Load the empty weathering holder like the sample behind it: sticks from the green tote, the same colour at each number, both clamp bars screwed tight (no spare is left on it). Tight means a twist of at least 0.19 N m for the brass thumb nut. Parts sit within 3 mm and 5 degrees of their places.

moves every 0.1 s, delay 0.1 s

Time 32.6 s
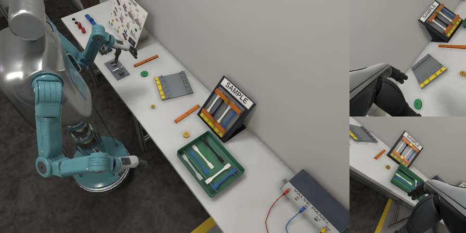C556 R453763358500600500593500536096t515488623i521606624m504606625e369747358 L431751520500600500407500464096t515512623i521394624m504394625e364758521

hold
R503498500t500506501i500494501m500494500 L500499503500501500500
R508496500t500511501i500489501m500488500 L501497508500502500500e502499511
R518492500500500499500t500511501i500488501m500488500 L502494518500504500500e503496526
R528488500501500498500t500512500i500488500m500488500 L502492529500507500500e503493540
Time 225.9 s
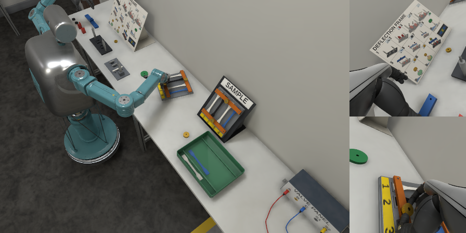C556 R485812523498600499560502580010t517529606i518564607m506543565e437756441 L334776683500600500404500472096t515512623i521394624m504394625e262766643

R499500500500544499500
R499500500500547499500t501503498m500501499
R500500500500552499500i501494498
R500500501500556499500m500502499
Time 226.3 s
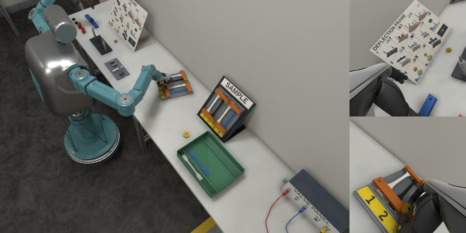C556 R485812522498600501597501525010t518529606i518564607m506544563e440757446 L334776683500600500404500472096t515512623i521394624m504394625e262766643

R499500501499558499500e521500544
R500500501499553499500t500502499i500497499m500501500
R500499501499543499500t500501500i500499500m500499501
R500499500499523500500t500499500i500501500
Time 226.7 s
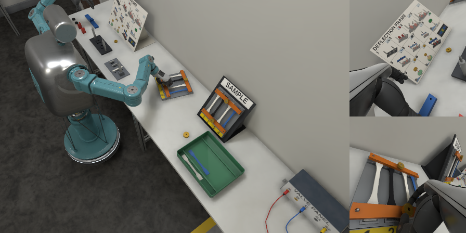C556 R485812523500600502588501453011t517529607i518564607m506545563e447758462 L334776683500600500404500472096t515512623i521394624m504394625e262766643

R501500500499497500500t500498500i500501500m500499500e500496500
R502500500499474500500t500497500i500502499
R502500500499456500500t500497500i500503499
R501500500499446501500t500496501i500504500
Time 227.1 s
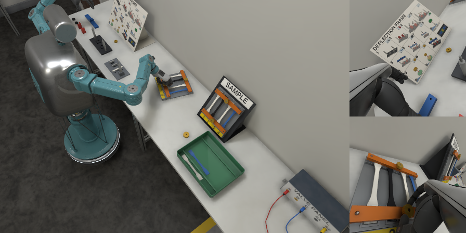C556 R485812523500600501596500470014t517526607i518566607m506544563e446757460 L334776683500600500404500472096t515512623i521394624m504394625e262766643

R500500500500442501500t500496500
R500500500501444500500t500498499m500500502
R501500500501449500500t500500499i499501500m500499506
R501500500501453500500m500500506
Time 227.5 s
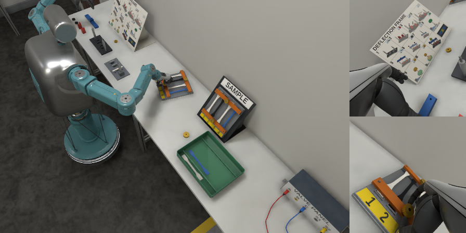C556 R485812523499600499584501555019t517523606i518570607m506544565e438757442 L334776683500600500404500472096t515512623i521394624m504394625e262766643

R501500500501455500500m500500506
R501500500501456500500m500500506e501497501
R501500501500457500500
R501498502500456500500
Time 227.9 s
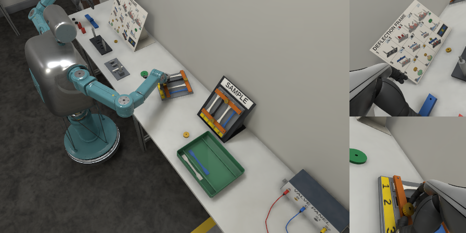C556 R485812523499600499542501591019t517523606i517570607m506543572e437757441 L334776683500600500404500472096t515512623i521394624m504394625e262766643

R500499501500454500500
R500500501501450500500m500500501
R499501501501446500500
R499500502500443500500t500505500i500496500
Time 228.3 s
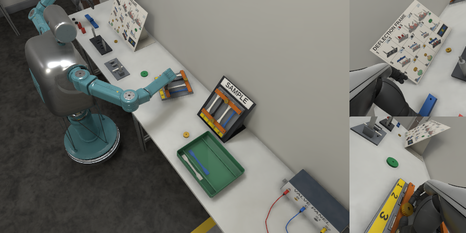C556 R485812523500600500465500594019t517523606i517570607m506543574e445759455 L334776683500600500404500472096t515512623i521394624m504394625e262766643

R499500502499441500500e518500565
R498500501499448500500i500496500
R499499500499460500500t500502500i500496500
R499500499498483500500t500498500i500499500
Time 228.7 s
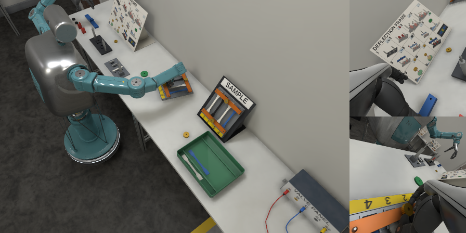C556 R485812524500600501412500547012t517527607i517566607m506543574e450760478 L334776683500600500404500472096t515512623i521394624m504394625e262766643

R500500500498508500500t500500499i500498499m500500498
R501501499499530500500t500503498i501496498m500500497
R501501498499546499500t500506498i501494498m500500497e491498446
R501500498500555499500t501506498m500500497
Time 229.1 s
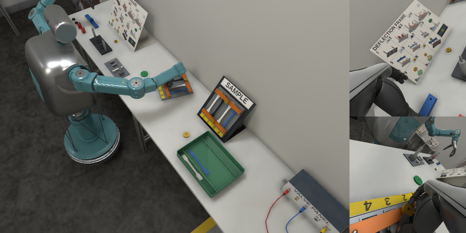C556 R485812524500600499433501574011t517528605i518564607m506543572e448760467 L334776683500600500404500472096t515512623i521394624m504394625e262766643

R501500498500557500500t501505499i501494499m500500497
R501500499501555500500i501494498m500500497
R500500499501552500500t501505499m500500497
R500500498501549500500m500500497e483491469
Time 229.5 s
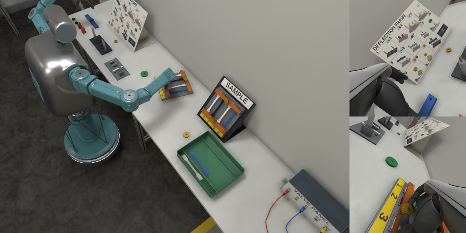C556 R485812523499600498505502600010t517529606i518564607m506543568e441758447 L334776683500600500404500472096t515512623i521394624m504394625e262766643

R500500499501545500500m500500497
R499500499500543499500
R499501499500542499500m500500497
R499501500500543499500
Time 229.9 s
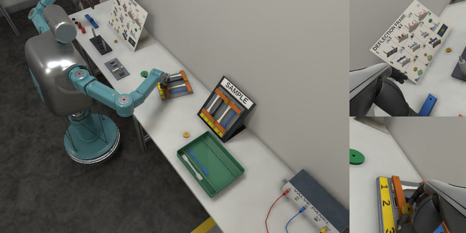C556 R485812523499600499563502578010t517529606i518564607m506543565e437756441 L334776683500600500404500472096t515512623i521394624m504394625e262766643

R499500500500545499500t501504498i501495498m500501498
R499500500500549499500
R500500500500554499500m500501499
R500500500500557499500
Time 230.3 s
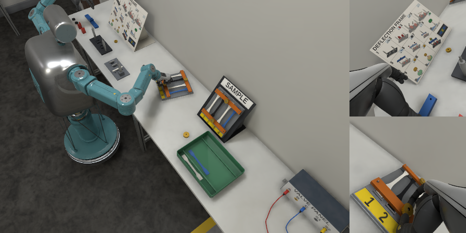C556 R485812522499600500598501519010t517529606i518564607m506544563e441757447 L334776683500600500404500472096t515512623i521394624m504394625e262766643

R500500501500556499500
R500500501499547500500e516500540
R500499501498535500500
R500499501498520500500
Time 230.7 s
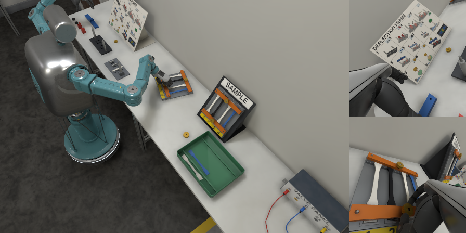C556 R484812523500600501589501453011t517529606i518564607m506545562e447757462 L334776683500600500404500472096t515512623i521394624m504394625e262766643

R501500500499508500500
R501500500
hold
hold
R501500500499503500500t500502499i500497499
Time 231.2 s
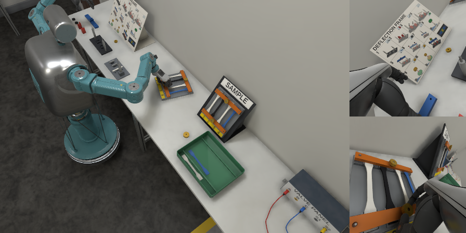C556 R484812523500600501585501447011t517529606i518564607m506545562e448758464 L334776683500600500404500472096t515512623i521394624m504394625e262766643

R501500501t500501500i500499500
R501500501500492500500t500499500i500501500
R501500500500478501500t500498500i500502500
R502500499500461501500t500497500
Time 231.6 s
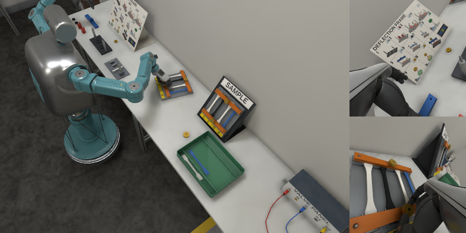C556 R485812523500600501586500449012t517528607i518565608m506545562e448758464 L334776683500600500404500472096t515512623i521394624m504394625e262766643

R502500500500449501500t500497501i500503500e484495458
R501500500500443500500t500496501i500503500
R500500500500442500500t500496500
R500500500500446500500t500498499m500499503
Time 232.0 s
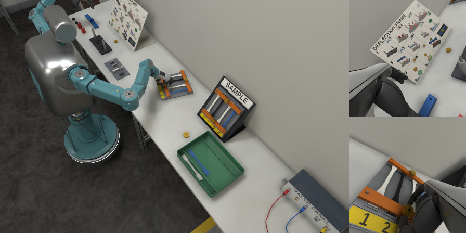C556 R485812523499600500597501523018t517524608i518569608m506545562e440757445 L334776683500600500404500472096t515512623i521394624m504394625e262766643

R501500500501452500500t500500499m500499506
R501500500501455500500i499501500m500501507
R501500500501456500500m500500506
R501499501501457500500m500500506
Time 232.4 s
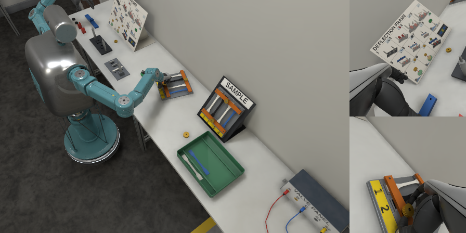C556 R485812523499600499560501580019t517523607i517570608m506544569e437757441 L334776683500600500404500472096t515512623i521394624m504394625e262766643

R501499501500456500500e509500514
R501499501500454500500
R500500502501452500500m500500501
R499501502501448501500
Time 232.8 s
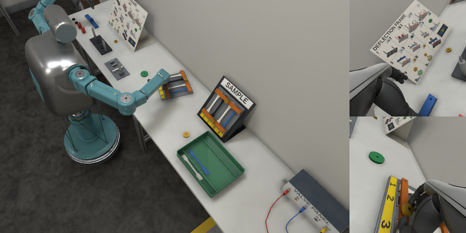C556 R486812523500600499501501600019t517523606i517570608m506544574e442758449 L334776683500600500404500472096t515512623i521394624m504394625e262766643

R499500501500444500500t500504500i500496500
R499500501500442500500t500505500i500495500e519501560
R499500501499445500500
R499499501499455500500t500503500i500496500
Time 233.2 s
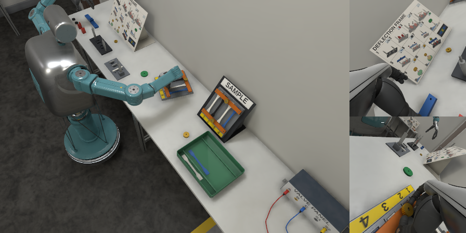C556 R485812524500600501429499570014t517526607i517567608m506544574e449760472 L334776683500600500404500472096t515512623i521394624m504394625e262766643

R499499500499472500500t500501500i500499500
R500500499499498499500t500499499i501498499
R500501499498522499500t500502498i501496498m500500497
R501501499498541499500t500504497i501494497e493498452
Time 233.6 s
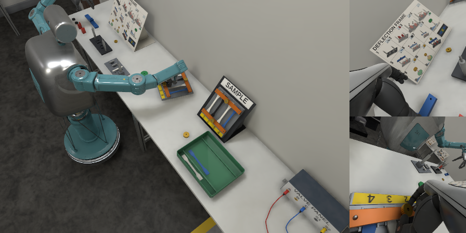C556 R485812524500600501412500547013t517527607i518565608m506544574e450760479 L334777683500600500404500472096t515512623i521394624m504394625e262766643

R502500499499553500500m500500497
R501499499501558500500t501505499i501493498m500500497
R500499499501558500500m500500497
R500499499501553500500m500500497e480492457
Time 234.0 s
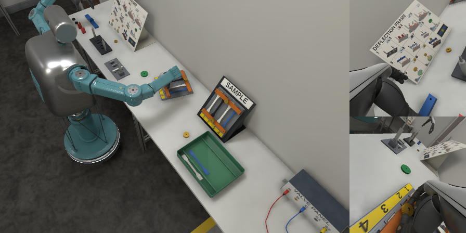C556 R485812523500600498471501596010t517528606i518564607m506544570e443759452 L334776683500600500404500472096t515512623i521394624m504394625e262766643

R500500499501549499500m500500497
R500500499501546499500i500494498m500500497
R499500499501544500500t500504498i501495498m500500497
R499500499501544500500t500503498i501495498m500500497
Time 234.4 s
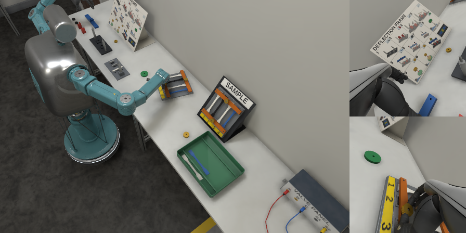C556 R485812523499600499539501592010t518529607i518564608m506544566e437756441 L334776683500600500404500472096t515512623i521394624m504394625e262766643

R499500500500544499500m500501498
R499500500500544499500i500495498m500501498
R500500500500547499500t500502499m500501499
R500500500500552499500
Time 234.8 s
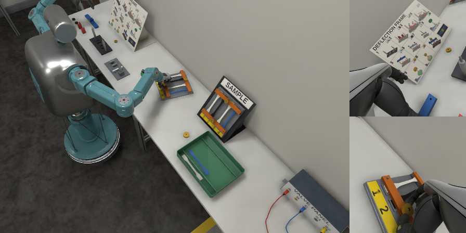C556 R485812523498600500581501558011t517529606i518564608m506545563e437756441 L334776683500600500404500472096t515512623i521394624m504394625e262766643

R499500501500557499500
R499500501499558499500e521502544
R500500501499553499500t500501499i500497499
R500499501499542499500t501500500i500499500e513499538
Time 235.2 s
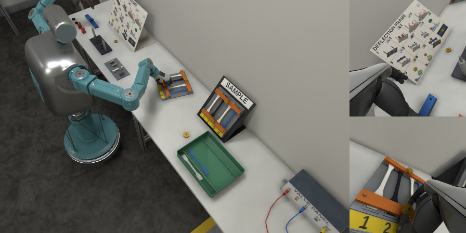C556 R485812523499600501597501474011t517529607i518564608m506545563e446758459 L334776683500600500404500472096t515512623i521394624m504394625e262766643

R500499500499523500500t500499500i500501500
R501500500499497500500t500498500i500502500
R501500500499474500500t500497500i500502499
R501500500499456500500t500497500i499503499
